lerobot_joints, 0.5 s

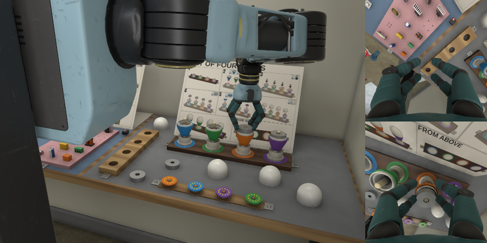R joints 84 43 -100 72 -89 76 -81, 559 -283 109, -1 1 -100, 34 -94 -1, 32, tips 19 -24 131, 19 24 131, -19 26 132, -19 -26 131. L joints 86 50 -87 121 -93 91 26, 398 148 202, 1 0 -100, 70 -71 0, 19, tips 19 18 131, 19 -18 131, -19 -18 131, -19 18 131. Torso joints 745. Base. Camera -332 -390 469, 87 31 -38, 34 -94 1
{"right_j1.pos": 84.1, "right_j2.pos": 43.1, "right_j3.pos": -99.5, "right_j4.pos": 72.0, "right_j5.pos": -89.4, "right_j6.pos": 76.2, "right_j7.pos": -81.0, "right_grip.pos": 28, "right_thumb_x.pos": 18.6, "right_thumb_y.pos": -23.7, "right_thumb_z.pos": 130.9, "right_index_x.pos": 18.6, "right_index_y.pos": 24.1, "right_index_z.pos": 131.0, "right_middle_x.pos": -18.6, "right_middle_y.pos": 26.4, "right_middle_z.pos": 131.5, "right_ring_x.pos": -18.6, "right_ring_y.pos": -26.5, "right_ring_z.pos": 131.5, "left_j1.pos": 86.0, "left_j2.pos": 49.6, "left_j3.pos": -87.4, "left_j4.pos": 121.0, "left_j5.pos": -92.9, "left_j6.pos": 90.9, "left_j7.pos": 26.0, "left_grip.pos": 17, "left_thumb_x.pos": 18.6, "left_thumb_y.pos": 17.8, "left_thumb_z.pos": 131.4, "left_index_x.pos": 18.6, "left_index_y.pos": -17.8, "left_index_z.pos": 130.8, "left_middle_x.pos": -18.6, "left_middle_y.pos": -17.7, "left_middle_z.pos": 131.1, "left_ring_x.pos": -18.6, "left_ring_y.pos": 17.8, "left_ring_z.pos": 130.8, "t1.pos": 744.6, "forward.pos": 0.0, "left.pos": 0.0, "turn_left.pos": 0.0}

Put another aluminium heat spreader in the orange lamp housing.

{"right_j1.pos": 83.7, "right_j2.pos": 42.9, "right_j3.pos": -99.6, "right_j4.pos": 71.7, "right_j5.pos": -89.6, "right_j6.pos": 75.6, "right_j7.pos": -81.1, "right_grip.pos": 44, "right_thumb_x.pos": 18.6, "right_thumb_y.pos": -32.7, "right_thumb_z.pos": 130.9, "right_index_x.pos": 18.6, "right_index_y.pos": 33.1, "right_index_z.pos": 131.0, "right_middle_x.pos": -18.6, "right_middle_y.pos": -3.6, "right_middle_z.pos": 117.5, "right_ring_x.pos": -18.6, "right_ring_y.pos": 3.5, "right_ring_z.pos": 117.5, "left_j1.pos": 86.0, "left_j2.pos": 49.6, "left_j3.pos": -87.4, "left_j4.pos": 121.0, "left_j5.pos": -92.9, "left_j6.pos": 90.9, "left_j7.pos": 26.0, "left_grip.pos": 17, "left_thumb_x.pos": 18.6, "left_thumb_y.pos": 17.8, "left_thumb_z.pos": 131.4, "left_index_x.pos": 18.6, "left_index_y.pos": -17.6, "left_index_z.pos": 130.7, "left_middle_x.pos": -18.6, "left_middle_y.pos": -17.9, "left_middle_z.pos": 130.5, "left_ring_x.pos": -18.6, "left_ring_y.pos": 17.9, "left_ring_z.pos": 130.8, "t1.pos": 744.6, "forward.pos": 0.1, "left.pos": 0.1, "turn_left.pos": 0.0}
